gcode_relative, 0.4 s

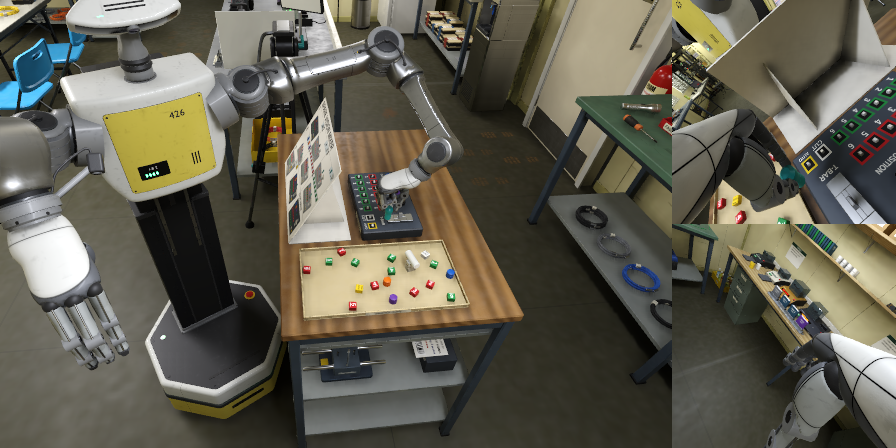R 605 -222 424, 0 0 -100, 100 0 0, 104, tips 9 -10 133, 25 112 135, 7 113 135, -11 113 131. L 402 494 129, 0 -1 -100, 58 81 0, 9, tips 15 -31 134, 17 -63 135, 7 -49 68, -11 -46 61. Base. Camera 1033 -152 899, -59 43 -69, 57 82 3

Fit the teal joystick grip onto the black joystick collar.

T1 G91 G1 X0.4 Y0.2 Z-0.2
T2 G91 G1 X-46.5 Y78.1 Z2.1 A-0.1 B-0.1 C5.7 S0.0
T2 M100 (index) 0.4 0.1 0.9
